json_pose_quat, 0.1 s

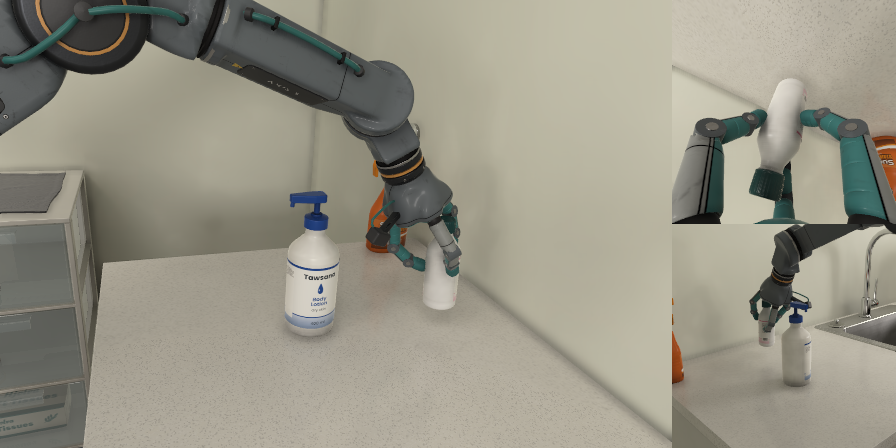R 87 -744 115, -3 -51 -86, 100 -5 0, 43, tips 0 -30 146, 25 14 145, -26 15 145. Camera -446 -349 407, 86 -36 -37, -36 -93 8
{"arm": {"position": [0.087, -0.744, 0.115], "rotation": [0.181, 0.699, 0.665, -0.192], "gripper": 0.043, "thumb": [0.000, -0.030, 0.146], "index": [0.025, 0.014, 0.145], "middle": [-0.026, 0.015, 0.145]}}

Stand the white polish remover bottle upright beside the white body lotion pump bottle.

{"arm": {"position": [0.039, -0.695, 0.114], "rotation": [0.159, 0.717, 0.654, -0.181], "gripper": 0.028, "thumb": [0.000, -0.009, 0.138], "index": [0.001, 0.001, 0.133], "middle": [-0.002, -0.001, 0.133]}}
